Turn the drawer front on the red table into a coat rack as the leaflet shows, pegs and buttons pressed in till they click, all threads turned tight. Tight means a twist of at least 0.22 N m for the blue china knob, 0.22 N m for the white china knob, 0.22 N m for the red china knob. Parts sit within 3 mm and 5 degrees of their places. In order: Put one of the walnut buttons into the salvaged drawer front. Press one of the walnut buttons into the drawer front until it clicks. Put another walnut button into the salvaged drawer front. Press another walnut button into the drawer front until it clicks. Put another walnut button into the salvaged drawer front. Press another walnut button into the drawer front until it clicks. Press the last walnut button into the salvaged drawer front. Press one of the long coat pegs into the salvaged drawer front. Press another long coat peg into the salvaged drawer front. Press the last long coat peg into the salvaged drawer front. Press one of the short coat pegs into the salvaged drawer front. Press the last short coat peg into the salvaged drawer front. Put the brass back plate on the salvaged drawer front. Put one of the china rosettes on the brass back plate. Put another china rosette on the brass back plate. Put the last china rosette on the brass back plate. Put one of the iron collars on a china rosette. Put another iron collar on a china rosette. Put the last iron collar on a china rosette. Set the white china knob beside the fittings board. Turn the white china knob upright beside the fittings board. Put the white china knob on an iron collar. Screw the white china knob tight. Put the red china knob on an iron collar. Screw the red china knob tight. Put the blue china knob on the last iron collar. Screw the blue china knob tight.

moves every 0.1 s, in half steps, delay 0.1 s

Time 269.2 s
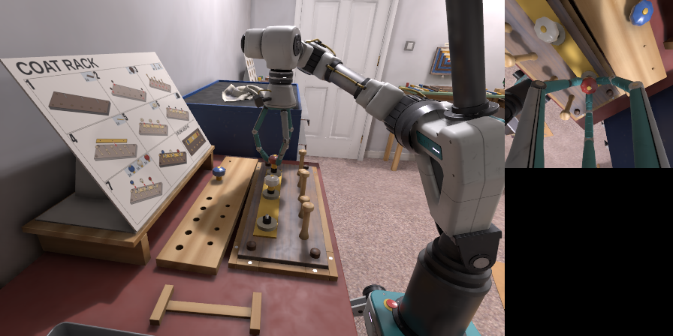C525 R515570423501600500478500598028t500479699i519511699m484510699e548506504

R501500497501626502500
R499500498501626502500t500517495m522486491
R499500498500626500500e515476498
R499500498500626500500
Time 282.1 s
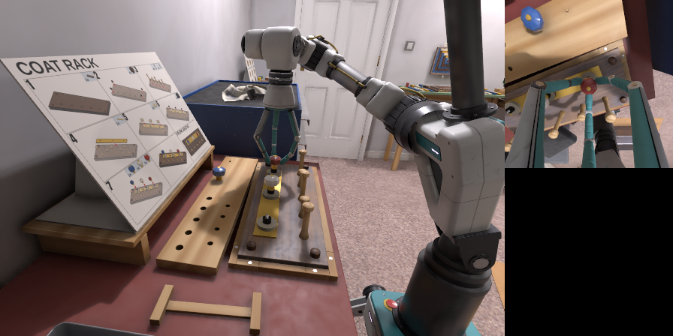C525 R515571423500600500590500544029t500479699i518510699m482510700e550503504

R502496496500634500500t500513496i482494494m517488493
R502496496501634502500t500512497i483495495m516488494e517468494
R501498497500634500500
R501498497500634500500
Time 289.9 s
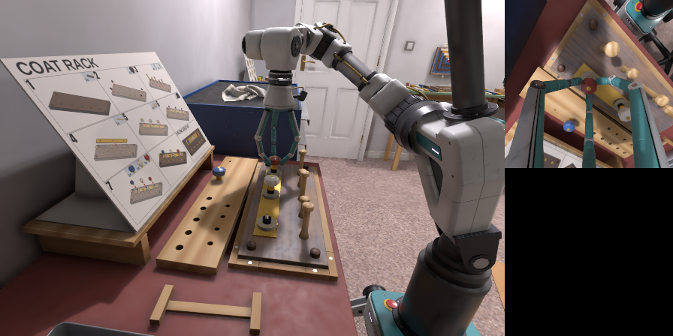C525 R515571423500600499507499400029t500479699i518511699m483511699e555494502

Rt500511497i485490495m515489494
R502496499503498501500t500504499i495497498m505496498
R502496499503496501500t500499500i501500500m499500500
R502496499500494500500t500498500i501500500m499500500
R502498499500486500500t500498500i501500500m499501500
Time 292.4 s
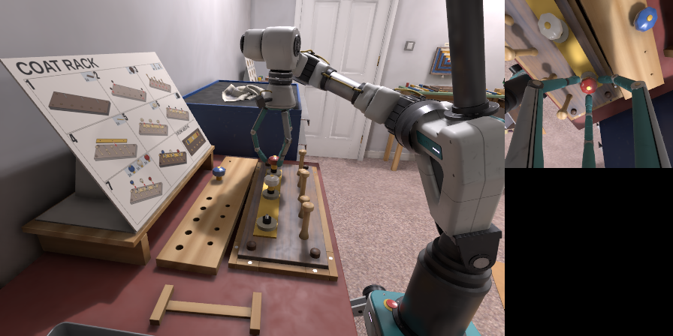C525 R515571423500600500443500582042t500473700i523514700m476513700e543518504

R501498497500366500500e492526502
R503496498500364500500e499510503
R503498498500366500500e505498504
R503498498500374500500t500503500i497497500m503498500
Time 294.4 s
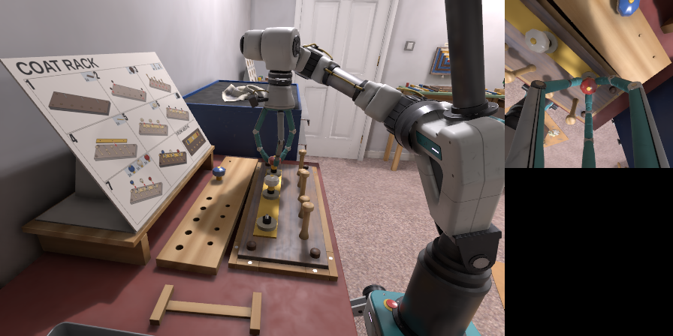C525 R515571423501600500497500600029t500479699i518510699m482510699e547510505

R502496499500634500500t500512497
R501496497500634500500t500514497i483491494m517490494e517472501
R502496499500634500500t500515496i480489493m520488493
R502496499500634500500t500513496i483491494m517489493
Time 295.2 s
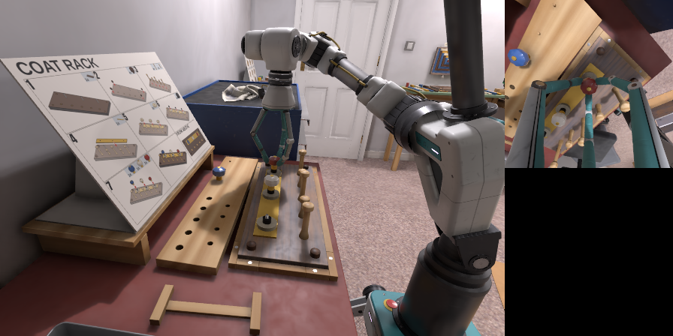C525 R515571423500600500599500484029t500479699i518511699m482510700e553498504

R502496499502634499500t500512497i484491495m517490494
R502496499501634502500t500513496i482489493m519488492
R502496499501634502500t500515496i479488492m521486492e507490500
R502496499500628500500t500513496i481489493m518487493
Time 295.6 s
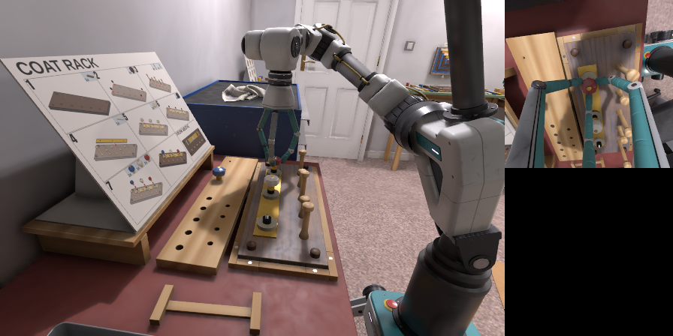C525 R515571423500600500555500417028t500480699i518511700m482511699e555493502

R502496499500590500500t500515496i478488492m520486492
Rt500513496i481489493m518488493
Rt500515496i478488492m521486492
Rt500517494i476486490m523485490
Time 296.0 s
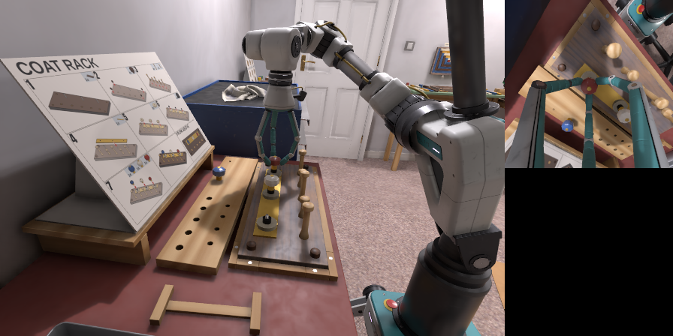C525 R515571423500600500510500400028t500480699i518511700m482510699e556492502

hold
Rt500512496i482490493m517488493
R502496499500498500500t500504499i494496498m506496498
R502496499500496500500t500499500i501500500m499500500
R502496499500496500500t500499500i501501500m499501500
R502498496500488500500t500498500i501501500m499501500
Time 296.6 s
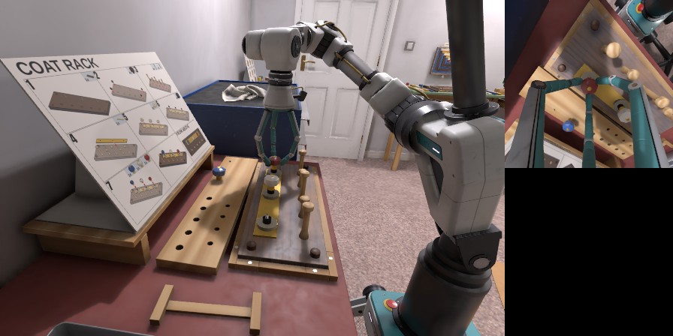C525 R515571423500600500510500401032t500479699i519512700m481511700e556492502

R502498496500452500500t500498500i502501500m498501500
R502498496500412500500t500495500i504502500m496502500
R502498499500384500500i504501500e485532509
R502498499501374502500
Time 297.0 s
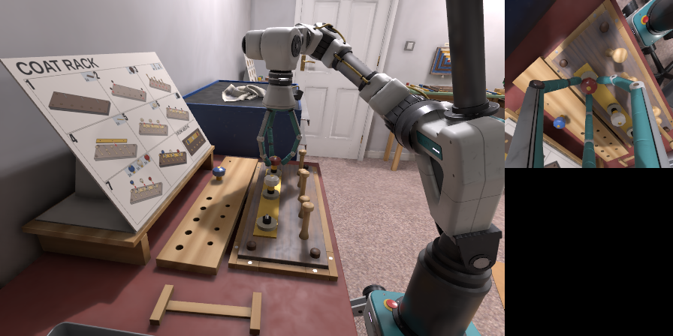C525 R515571423500600499543499410039t500474699i522514700m478513700e554496503

R502498499501370502500
R502498496501370502500t500500501
R501498497500370500500e485534509
R501498497500370500500
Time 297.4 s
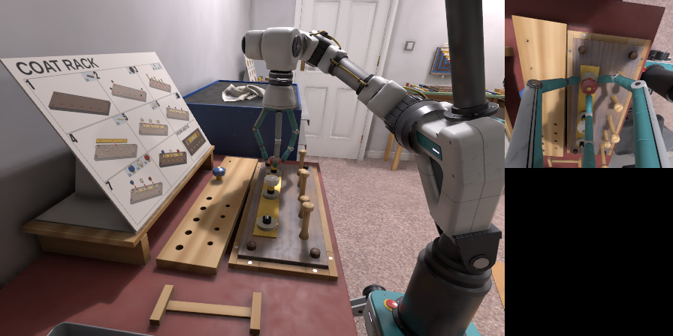C525 R515571423500600500595500468042t500473699i524514700m476514700e551502504

R502496499500370500500
R503498498500370500500e487530506
R501498497501372502500
R501498497501372502500
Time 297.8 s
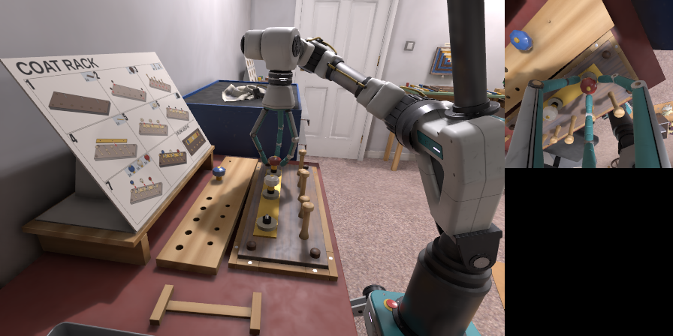C525 R515571423501600500589500546042t500473700i524514700m476514700e548506505

R503498498500370500500
R502498499500370500500e490532506
R502498499500370500500
R501496497500372500500e490526503
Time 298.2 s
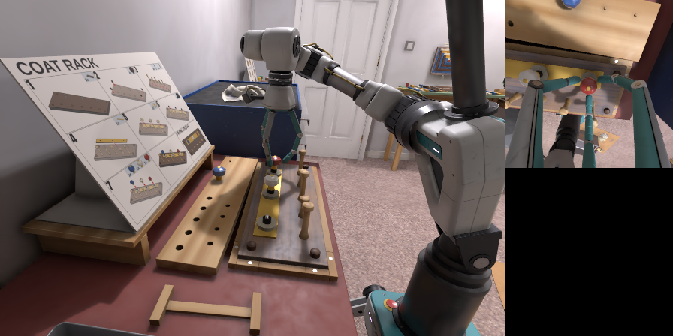C525 R515571423500600500529500596042t500473700i524514700m476514700e546511505

R502498496500372500500
R501498497500370500500e490528503
R503498498500370500500
R503496498500370500500e492526502
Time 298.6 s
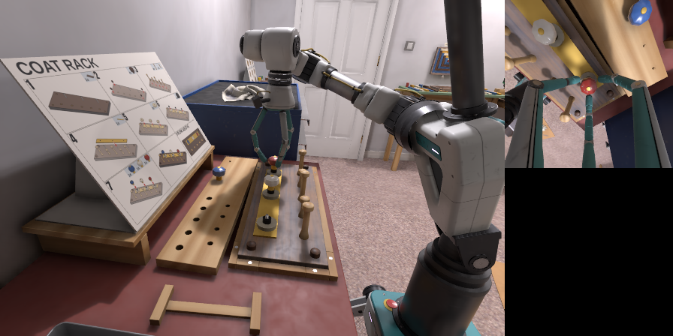C525 R515571423500600500452500588042t500473700i524514700m476514700e544516505

R501498497500370500500
R501498497500370500500e492526502
R501498497500370500500
R502498499500378500500t500504500i497498500m503498500e502504503
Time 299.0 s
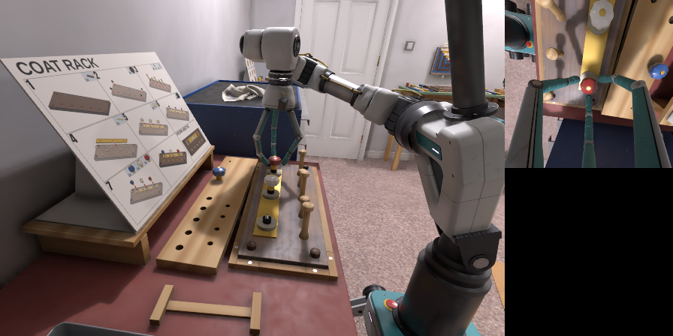C525 R515571423500600500404500526042t500473700i524514700m476514700e542520504

R501498497500418500500t500506500i495497500m505497500e508490505
Rt500506500i495497500
R503498498501492502500t500506500i495497500m505497500
R502498499500504500500t500501500i499499500m505497500
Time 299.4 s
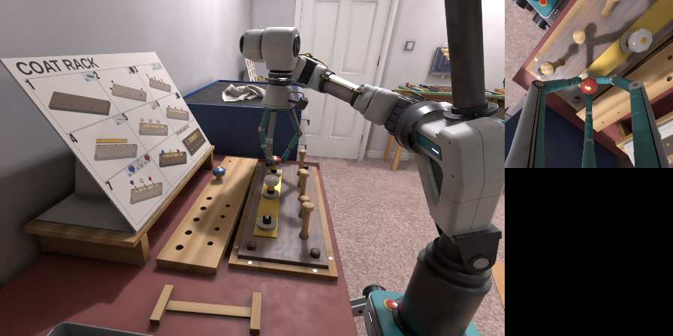C525 R515571423501600500402500481032t500478700i520511700m481511700e543518504

Rt500506498i493496498m506497498
R501498497500502500500t500514495i482490493m515491494
Rt500518494i478487491m519488492
hold
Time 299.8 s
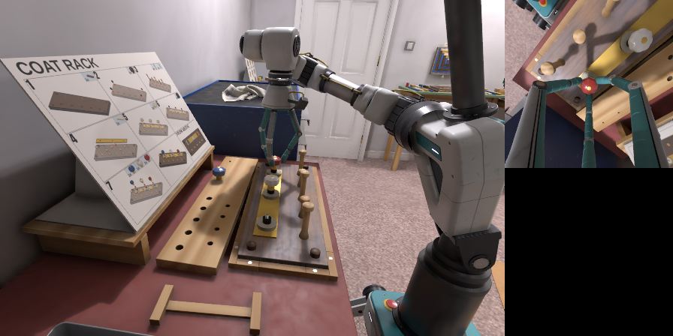C525 R515571423500600500402500483029t500479699i519511700m482510700e543518504

hold
R501498497500542500500
R501498497500584500500e509486504
R501496497500614500500
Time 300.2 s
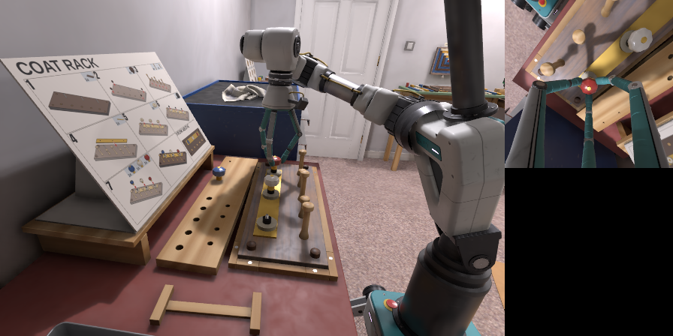C525 R515571423500600500400500496029t500480699i519510699m483511699e543517505

R502496499500620500500t500517494i478488492m520488492
R501498497500622500500t500520493i475487490m523486490
R501496497500622500500t500522492i473485489m525484489e515478505
R501496497501622502500t500523492i472484488m526484488
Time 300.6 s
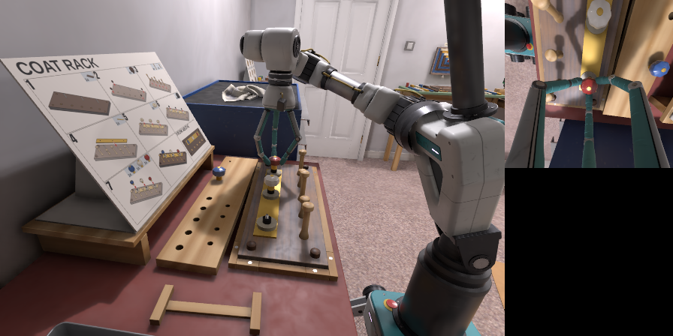C525 R515571423501600500417501556028t500480699i519510699m483510699e544514505

R502496499501622502500i472484488
R502496499500622500500m527484488
R500496500500622500500e515480505
R500496500500622500500
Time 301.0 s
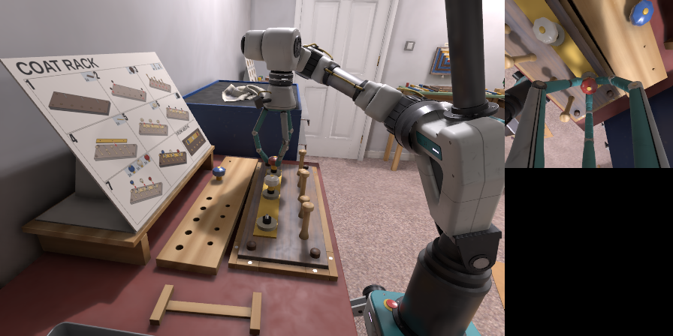C525 R515571423500600500487500599028t500480699i518510699m483511699e547509505

R500496500500622500500
R502496499500622500500e515478502
R502496499500622500500
R502496499502622499500e514472496
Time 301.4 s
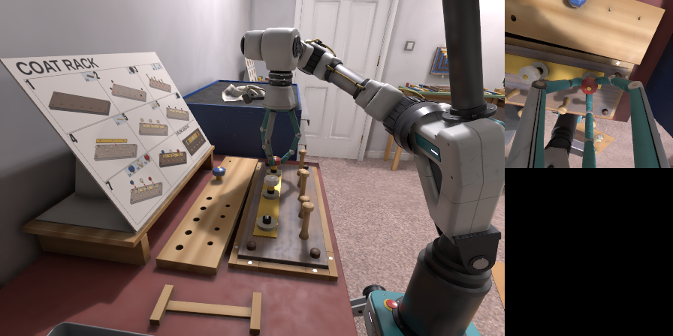C525 R515571423500600499558500581028t500480699i518510699m483511699e549504504

R500496500502622499500i471485488m526482488
R500496500502622499500
R503496501501622502500e516476500
R503496501501622502500
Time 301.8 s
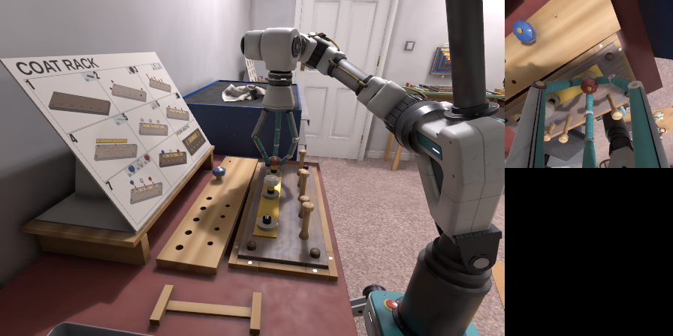C525 R515571422501600500596500529028t500480699i519510699m484511699e551501504

R503496501500622500500i470486488m524480488e520468495
R503496501500612500500t500522493i469488488m523479488
R503496501500600500500i467491488m521477489
R503496501502582499500i466493488m519474489
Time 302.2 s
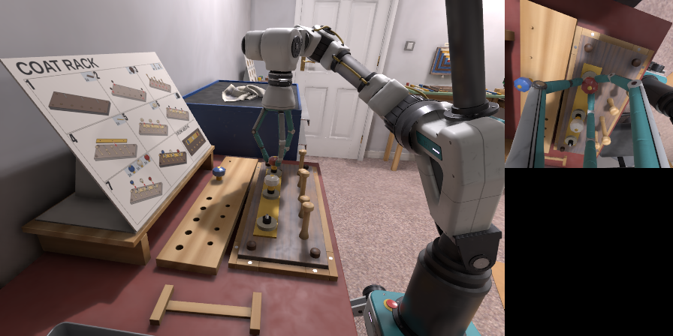C525 R514571422500600500587500451028t500481699i521506699m487514699e555494502

R504496500502566499500
R504496500500550500500i464495488m517472489e499504503
R504496500500536500500i464497488m516471489e492518507
R504496500500522500500t501522493i463498488m515470489
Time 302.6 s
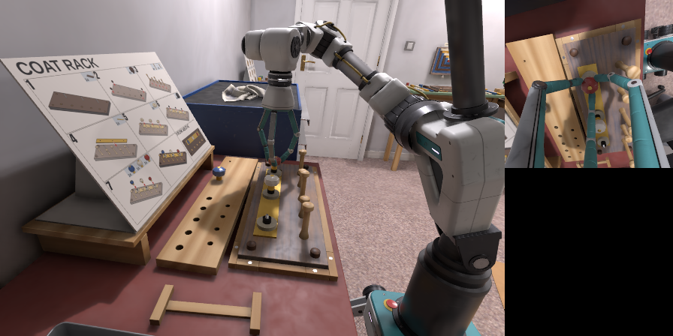C525 R514571423500600500563500422028t500480699i522505699m488515699e555493502

Rt501522493i462499488m515469489
R504496500500506500500i462500487m514467488
hold
Rt501522493i461501487m514466488
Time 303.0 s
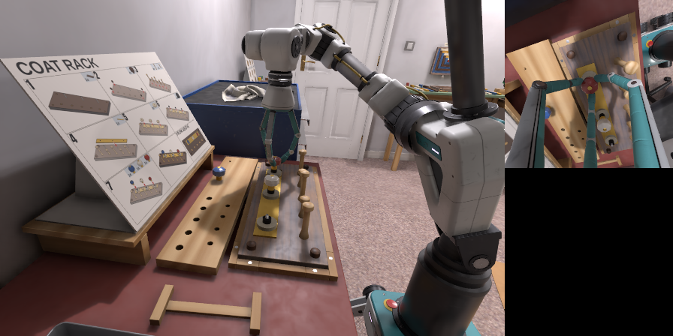C525 R514571423500600500558500418028t500480699i521506699m487515699e554494502

hold
Rt501521493i461502487
Rt501521493
Rt501521493
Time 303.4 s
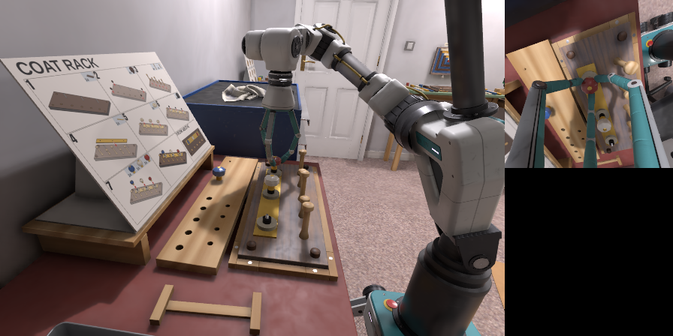C525 R514571423500600500558500418028t500480699i521507699m486514699e555494502

Rt501521493
Rt501521493
Rt501516495i472494491m516479492
Rt500506499i490500498m504492498
Rt500499500i500501500m499500500
Rt500499500i501502500m498500500
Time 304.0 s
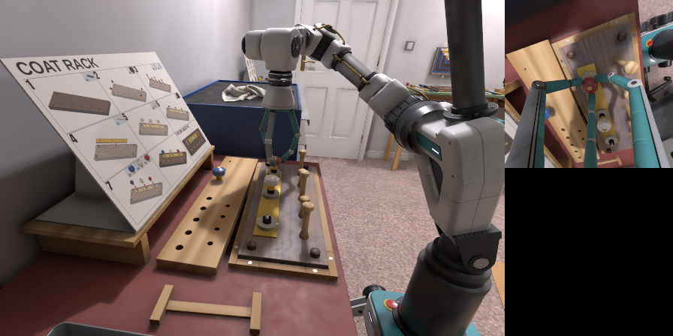C525 R515571423500600500557500418031t500479699i522506700m486516699e555494502

Rt500498500i501502500m498499500
Rt500498500i502502500m498499500
Rt500496500i503503500m495501500
Rt500496500i502504500m493499500
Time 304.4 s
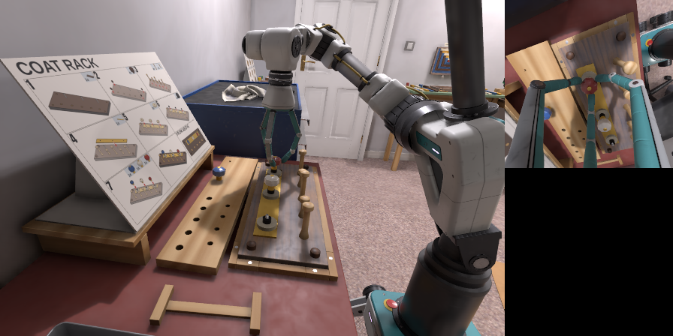C525 R515571423500600500557500418035t500477699i524508700m483516699e555494502

Ri500504500
Ri499503500m497498500
hold
hold
R503476498m500499500
